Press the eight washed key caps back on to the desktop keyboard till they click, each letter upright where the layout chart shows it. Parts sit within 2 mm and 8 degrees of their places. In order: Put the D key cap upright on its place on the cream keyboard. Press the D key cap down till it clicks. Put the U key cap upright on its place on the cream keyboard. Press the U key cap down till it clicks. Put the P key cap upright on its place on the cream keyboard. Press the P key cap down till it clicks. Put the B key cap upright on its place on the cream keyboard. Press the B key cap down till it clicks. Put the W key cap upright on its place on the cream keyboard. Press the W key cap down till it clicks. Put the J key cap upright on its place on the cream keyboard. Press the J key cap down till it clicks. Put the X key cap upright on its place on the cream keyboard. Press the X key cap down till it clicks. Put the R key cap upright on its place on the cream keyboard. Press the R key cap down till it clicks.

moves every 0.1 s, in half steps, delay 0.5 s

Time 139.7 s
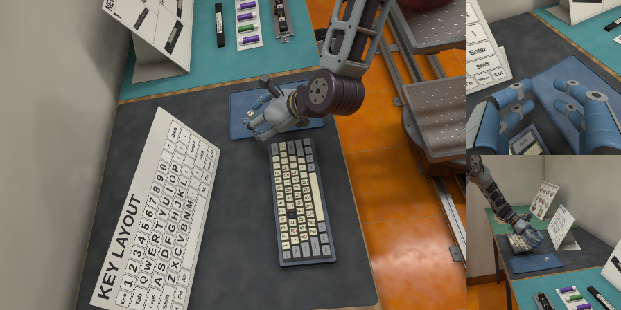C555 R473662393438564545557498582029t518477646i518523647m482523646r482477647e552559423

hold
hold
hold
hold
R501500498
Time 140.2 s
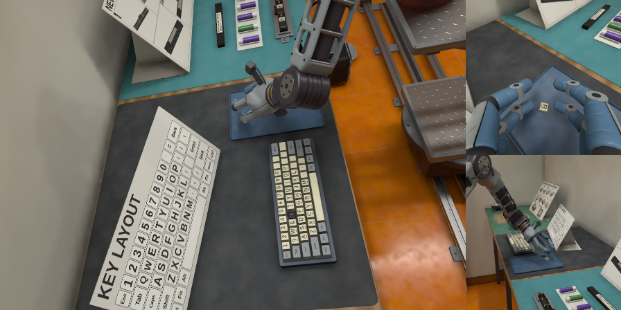C555 R468667406444563554570501572029t518477646i518523647m482523646r482477647e545561426

hold
R501500498
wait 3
R497514503
R495526507500502500500t500501500i500498500m500499500r500502500
R496530505t500505500i500495500m500495500r500505500
R500522500i500495500r500505500
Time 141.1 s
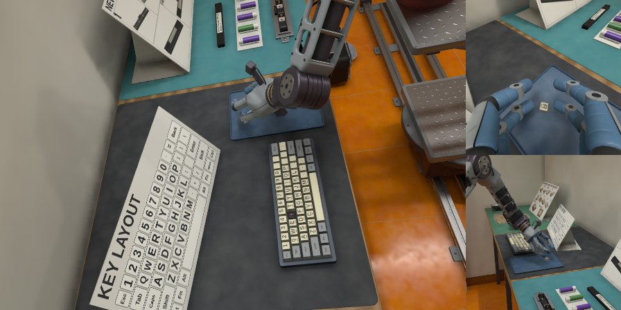C555 R468667406444563554569500572029t518477646i518523647m482523646r482477647e545561426

R500516500t500505500i500495500m500495500r500505500
R500510500t500505500i500495500m500495500r500505500
Rt500504500i500495500m500495500r500505500
Rt500504500i500494500r500505500
Rt500504500i500494500m500495500r500506500
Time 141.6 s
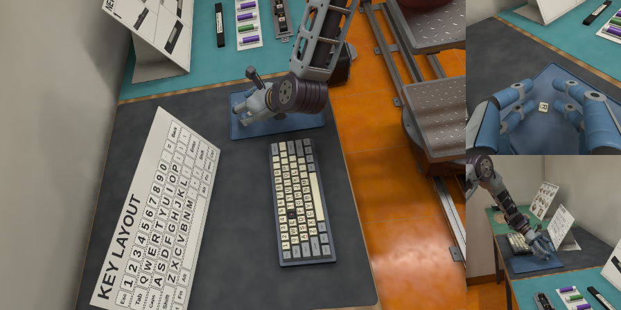C555 R468672407445563554570500571022t518481646i518519647m482519646r482481647e544565424

Rt500504500i500494500m500495500r500506500
Rt500504501i500494500m500499500r500501500
Rt500504500i500494499r500500499
R500498500t500505500i500496500
R500488500t500502499i500497499m500495499r500505499
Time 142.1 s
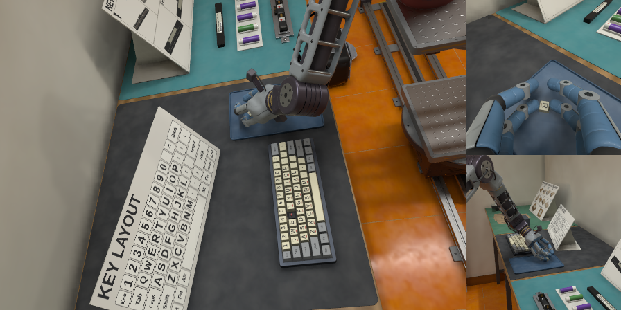C555 R468673407445563554570500571008t518487646i518512647m482516647r482487647e543565424

R500472500t500504498i500494497m500491497r500510497
R500464500
R500476500t500504498i500494497
hold
hold
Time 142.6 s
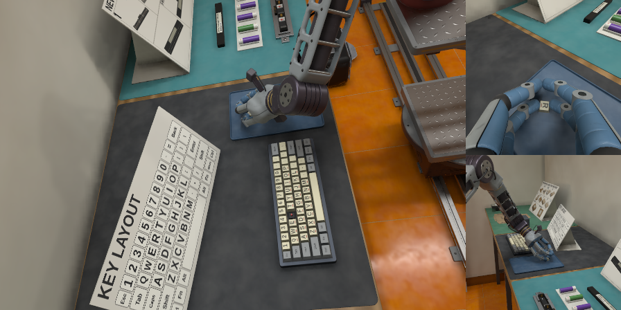C555 R468672407445563554570500571000t518492647i518506647m482516647r482487647e544565424

hold
R504496486500488500500
R508490473500476500500t500503499i500496498m500493498r500507498
R512486464500466500500t500502499m500494498
R511486461500462500500r500506498
R514484458500460500500i500497499m500494498
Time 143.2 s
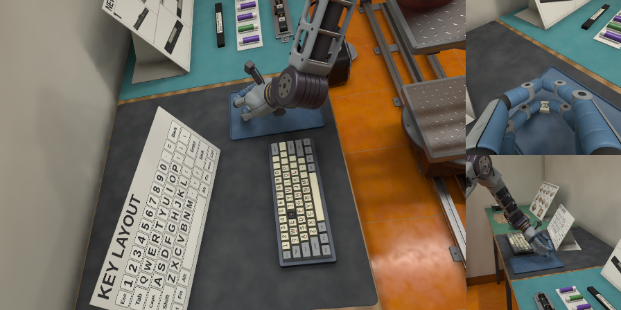C555 R468667407445563554570500571000t518493646i518505646m482515647r482488647e545562426

R514486458500460500500t500502499m500495498
R513488460500460500500r500505498
R511490459500460500500
R512494457500460500500
R512496457500460500500
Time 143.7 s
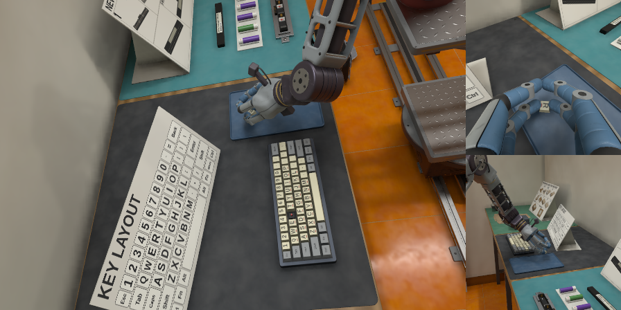C555 R469664398433563538549500587000t518492646i518505646m482515647r482488647e551555427

R513500460498460499500i500497499
R513500460498460499500
R511500459500460500500
R511500459500460500500
R511500459498460499500
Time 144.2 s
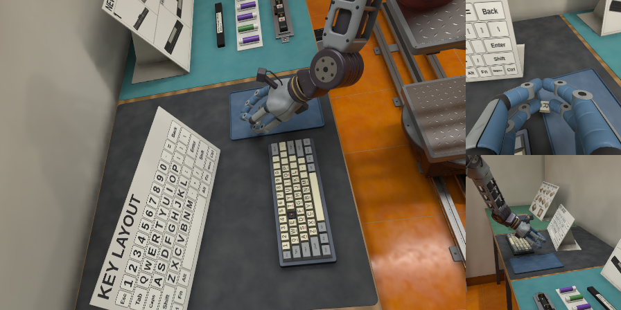C555 R472661388424563514518500598000t518492646i518505646m482516647r482488647e555551429

R512498457498460499500
R512500457499460502500
R512498457499460502500
R511500459500460500500
R511498461500460500500
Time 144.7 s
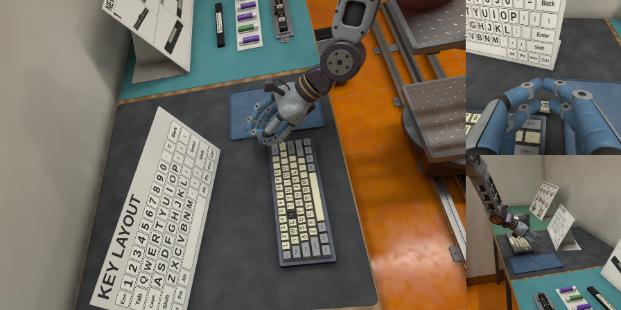C555 R476662374424563483478500598000t518492646i518505647m482516647r482488647e556547433

R511500461498462499500
R510498463498466499500
R508500466500468500500
R509500469500468500500
R509500469500470500500
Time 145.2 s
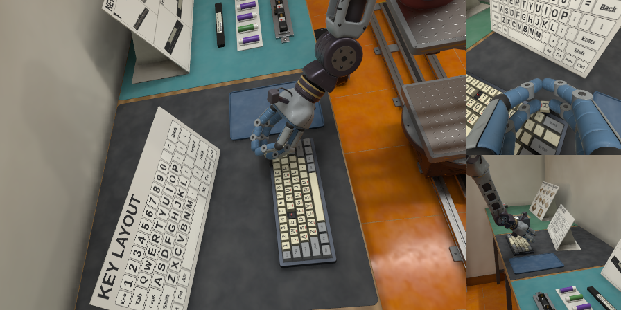C555 R479661364434563460448500585000t518492646i518505647m482516647r482488647e555547434

R508498471500472500500
R508500471500472500500
R508500471498472499500
R509502469498472499500
R509502469500470500500
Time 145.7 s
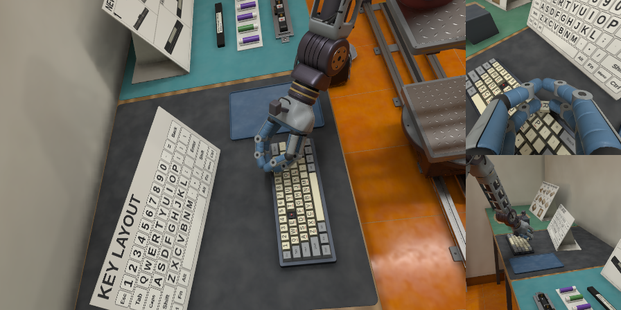C555 R482662354449563441424500565000t518492646i518505647m482516647r482488647e551548436

R511504465500466500500
R512504464500464500500
R512506462500462500500
R511508459500460500500
R511510459500460500500
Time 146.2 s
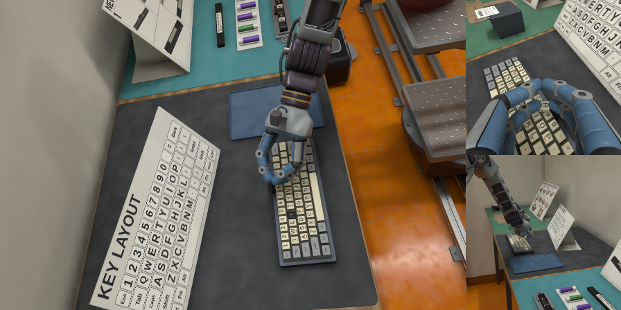C555 R485661344468563429409500542000t518492646i518505647m482516647r482488647e546552435

R511508459500462500500
R510506467500468500500
R509506475500474500500
hold
hold
